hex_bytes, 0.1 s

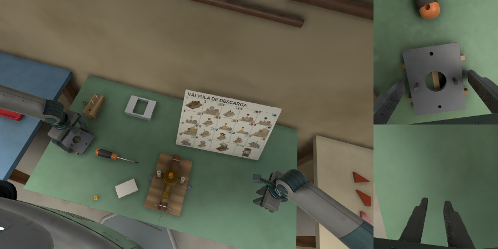R 377 889 133, 1 100 0, 48 0 88, 31. L -422 1012 404, 0 100 0, -41 0 -91, 120. Base. Camera 1037, 9 89 45, 100 -10 0

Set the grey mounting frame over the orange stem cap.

800800800800800800C2F7FF7FE7F680180F7FF801800800800
